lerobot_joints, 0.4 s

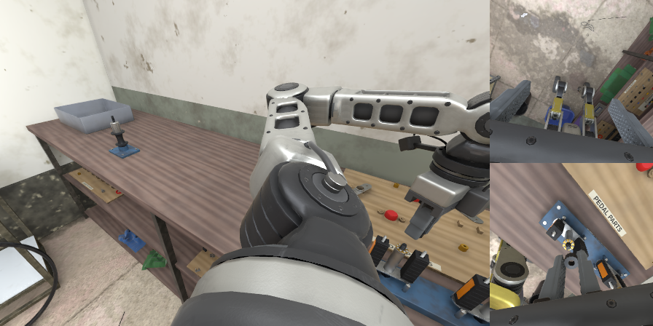R joints 111 78 58 127 80 96 -157, -176 -406 168, 0 -1 -100, -76 -64 0, 18. L joints 136 21 -114 76 -48 97 -132, 452 109 357, 0 0 -100, 0 -100 0, 110. Torso joints 412. Base. Head -74 32. Camera 64 -86 457, 23 -82 -52, -96 -27 0
{"right_j1.pos": 110.9, "right_j2.pos": 78.1, "right_j3.pos": 58.1, "right_j4.pos": 127.1, "right_j5.pos": 80.0, "right_j6.pos": 96.5, "right_j7.pos": -157.1, "right_grip.pos": 16, "left_j1.pos": 136.4, "left_j2.pos": 20.9, "left_j3.pos": -113.7, "left_j4.pos": 75.8, "left_j5.pos": -47.8, "left_j6.pos": 97.2, "left_j7.pos": -131.5, "left_grip.pos": 100, "t1.pos": 411.6, "forward.pos": 0.0, "left.pos": 0.0, "turn_left.pos": 0.0, "pan.pos": -74.4, "tilt.pos": 31.5}

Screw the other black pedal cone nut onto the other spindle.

{"right_j1.pos": 111.2, "right_j2.pos": 76.5, "right_j3.pos": 58.9, "right_j4.pos": 128.8, "right_j5.pos": 80.0, "right_j6.pos": 95.1, "right_j7.pos": -159.1, "right_grip.pos": 10, "left_j1.pos": 136.4, "left_j2.pos": 20.9, "left_j3.pos": -113.7, "left_j4.pos": 75.7, "left_j5.pos": -47.8, "left_j6.pos": 97.2, "left_j7.pos": -131.6, "left_grip.pos": 100, "t1.pos": 411.6, "forward.pos": 0.0, "left.pos": 0.0, "turn_left.pos": 0.0, "pan.pos": -74.3, "tilt.pos": 31.5}
